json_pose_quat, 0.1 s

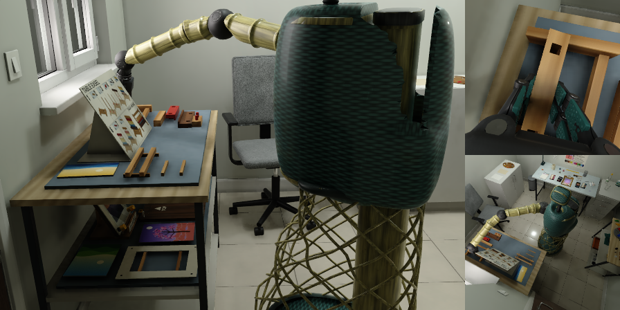R 1084 -411 866, 31 -20 -93, -88 -42 -21, 36. Base. Camera -242 1325 1347, 39 -86 -33, -92 -40 -2
{"arm": {"position": [1.084, -0.411, 0.866], "rotation": [0.004, -0.821, 0.538, -0.189], "gripper": 0.036}, "base": [0.000, 0.000, 0.000]}

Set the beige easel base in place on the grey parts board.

{"arm": {"position": [1.083, -0.417, 0.901], "rotation": [0.008, -0.819, 0.542, -0.188], "gripper": 0.000}}
